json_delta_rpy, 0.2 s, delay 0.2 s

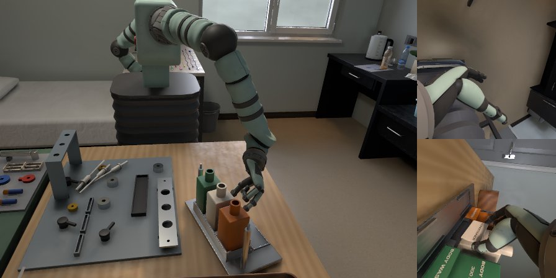R 162 -710 964, -72 -29 -63, 26 -95 14, 31, tips 13 9 105, 13 68 105, 5 37 53. L 146 239 811, 82 -57 -10, -7 -27 96, 81, tips 13 10 103, 18 -89 104, 3 -90 105. Base. Camera -29 -1282 1469, 16 86 -47, 99 -16 4

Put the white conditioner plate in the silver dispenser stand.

{"right": {"position": {"x": -2.2, "y": 0.4, "z": -2.6}, "rotation": {"roll": 0.0, "pitch": 0.7, "yaw": 0.0}, "grip": 0.20}}
